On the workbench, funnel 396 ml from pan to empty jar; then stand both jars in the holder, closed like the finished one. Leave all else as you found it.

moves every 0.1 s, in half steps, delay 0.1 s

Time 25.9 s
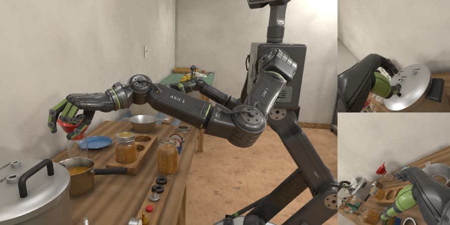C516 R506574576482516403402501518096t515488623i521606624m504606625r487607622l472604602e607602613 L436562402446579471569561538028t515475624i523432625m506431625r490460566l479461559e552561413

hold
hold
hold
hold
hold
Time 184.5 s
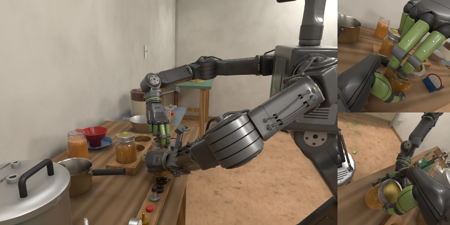C516 R495597473498600498532499405066t515505625i523586625m506586625r490543556l478542551e544539541 L496614473517550585598500480072t515497625i524410626m507410625r490457556l478459551e534553367

hold
R502498502500518500500t502538493i499481498m500483496
R502498502500538500500t503539493
R502498504500556500500t503540493m500482496e514482543
R502498504500570500500
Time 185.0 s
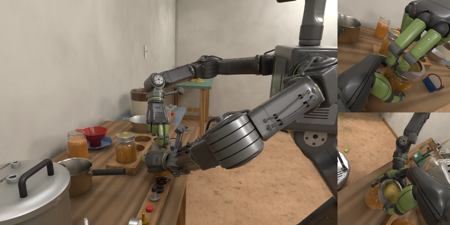C516 R495597473498600499513500401066t514506624i524586625m506586625r490543556l478542551e545538545 L496614473517550585598500480072t515497625i524410626m507410625r490457556l478459551e534553367

R504498502498576502500t504539493i498480498e514452541
R504496500498574502500e511426521
R504496500498562500500
R504496498498552500500e499422478
R502496498500548500500
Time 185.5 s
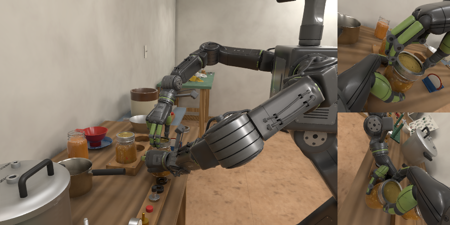C516 R495598474498600500452499412066t514506624i524586625m507586625r490543556l478542551e548523553 L496614473517550585598500480072t515497625i524410626m507410625r490457556l478459551e534553367

R504496500500546500500e497456472
R504498500500546500500e498502496
R504498500498548500500e496532508
R502498502498554500500
R502496502498566500500
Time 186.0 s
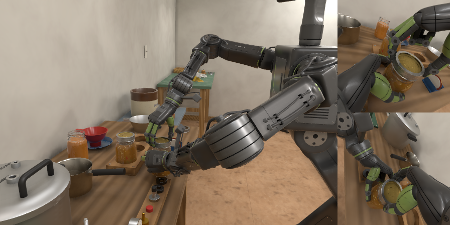C516 R496598474498600501419499441066t514506624i524586625m506586625r490543556l478542551e548515549 L496614473517550585598500480072t515497625i524410626m507410625r490457556l478459551e534553367

R502496498500574500500t506539493
R502496498500578500500
R502496498500578500500e479512443
R502498500500580500500
R504498500500574500500e483510439
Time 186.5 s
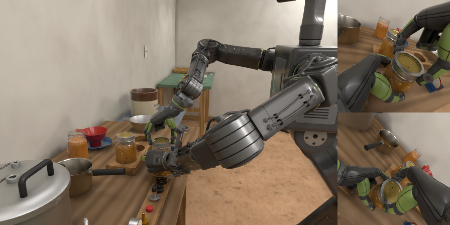C516 R496598474499600502400499505066t515506625i524586625m506586625r490543556l478542551e544520541 L496614473517550585598500480072t515497625i524410626m507410625r490457556l478459551e534553367

R504498502500556500500
R504498500500536500500
R504496500500518500500
hold
hold
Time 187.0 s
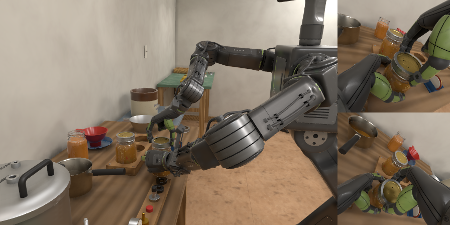C516 R496598474500600502408499540066t516506625i524586625m506586625r490543556l478542551e541522531 L496614473517550585598500480072t515497625i524410626m507410625r490457556l478459551e534553367

Rt502524498i499488499m500489498
Rt500504500i500498500m500498500
Rt500498500i500502500m500502500
Rt500496500i500503500m500503500
Rt501493500i500507500m500507500r500499501l500499501
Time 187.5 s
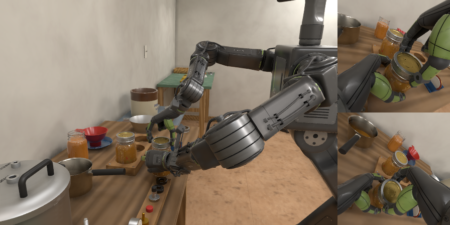C516 R496598473500600502409499540070t515503624i524589625m506589625r490543556l478542551e541522531 L496614473517550585598500480072t516497625i524410626m507410625r490457556l478459551e534553367

Rt500492500i500509500m500510500r500499502
Rt500495500i500506500m500507500r500498506l501498505
Rt499499500m500502500r500499504l501499504
Rr500499507l501498504
Rt500501500l500499504
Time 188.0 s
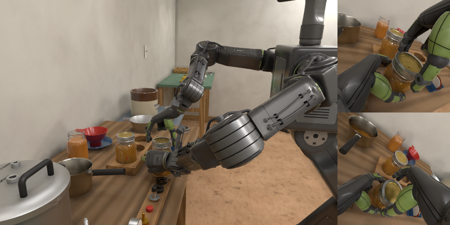C516 R496598473500600502409499540087t515496624i524597625m506598625r490541561l479540555e541522531 L496614473517550585598500480072t516497625i524410626m507410625r490457556l478459551e534553367

R502500504500492500500r500499503l500500504
R502498504500472500500r500500502l500500502
R500498502500448500500e510490542
R500498502500424500500
R502496502498408500500e522492569
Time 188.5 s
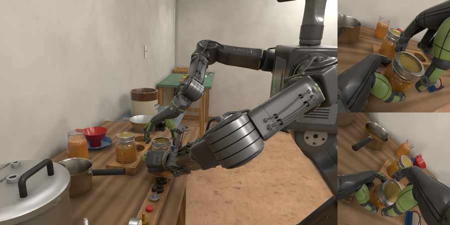C516 R496598473500600502401499513086t515497624i524597625m506597625r491541566l478539559e543521536 L496614473517550585598500480072t516497625i524410626m507410625r490457556l478459551e534553367

R504496504498406500500
R504498504500410498500e520482545
R502498502500426500500l500500501e511472513
R500496500498442500500
R502496500498450500500
